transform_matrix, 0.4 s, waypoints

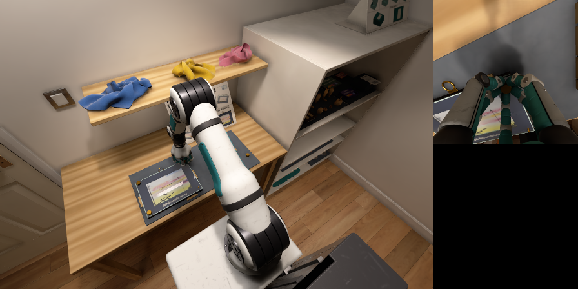R 615 -18 43, 0 0 -100, -98 -21 0, 16, tips 0 -16 146, 15 -5 146, 9 13 146, -9 13 146, -14 -5 146. Base. Head -32 50. Camera 8 146 911, 54 -34 -77, -53 -85 0
matrix: 0.215 -0.977 0.000 0.615 -0.977 -0.215 -0.001 -0.018 0.001 0.000 -1.000 0.043; gripper: 0.016; thumb: 0.000 -0.016 0.146; index: 0.015 -0.005 0.146; middle: 0.009 0.013 0.146; ring: -0.009 0.013 0.146; little: -0.014 -0.005 0.146
base: 0.000 0.000 0.000
head: -0.559 0.874

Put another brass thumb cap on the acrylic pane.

matrix: 0.525 -0.851 -0.001 0.616 -0.851 -0.525 -0.003 -0.018 0.002 0.003 -1.000 0.042; gripper: 0.018; thumb: 0.000 -0.017 0.146; index: 0.017 -0.006 0.146; middle: 0.011 0.014 0.145; ring: -0.009 0.014 0.146; little: -0.015 -0.005 0.146
head: -0.557 0.875
